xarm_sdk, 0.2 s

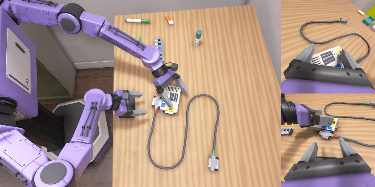R 519 -176 73, 77 0 -64, 0 -100 0, 72. L 679 -173 49, 37 -74 -56, -84 -53 14, 88. Camera 507 -505 940, 2 40 -92, 97 -22 -7
right.set_servo_cartesian([519.4, -176.0, 73.5, 180.0, -50.3, 0.3])
right.set_gripper_position(651)
left.set_servo_cartesian([679.2, -173.0, 49.0, 165.7, -54.9, -46.0])
left.set_gripper_position(796)

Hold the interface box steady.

right.set_servo_cartesian([518.9, -175.1, 73.4, 180.0, -50.4, 0.3])
left.set_servo_cartesian([663.7, -160.8, 49.1, 166.1, -53.6, -53.2])
